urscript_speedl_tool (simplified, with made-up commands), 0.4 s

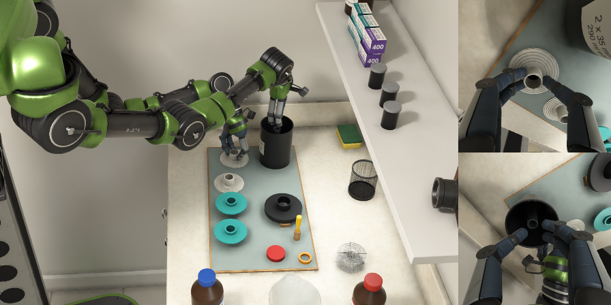R 155 1124 1485, -1 100 -4, -34 -4 -94, 23, tips 0 -20 145, 12 20 147, -12 20 147. L 26 1267 1487, 0 100 0, 65 0 -76, 23, tips 0 20 145, 12 -20 147, -12 -20 147. Base. Camera 1304, 0 65 76, 100 -1 0

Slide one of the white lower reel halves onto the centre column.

right: speedl(in_tool([0.097, 0.182, -0.050, 0.00, 0.00, 0.00]), a=5)
right: rq_move(206)
right: set_thumb([0.000, -0.003, 0.003])
right: set_index([0.000, 0.000, 0.000])
right: set_middle([0.000, 0.000, 0.000])
left: speedl(in_tool([-0.001, 0.000, -0.100, 0.00, 0.00, 0.00]), a=5)
left: rq_move(240)
left: set_thumb([0.000, -0.003, -0.002])
left: set_index([0.000, 0.007, -0.004])
left: set_middle([0.000, 0.007, -0.004])
set_base([0.000, 0.000, 0.000])
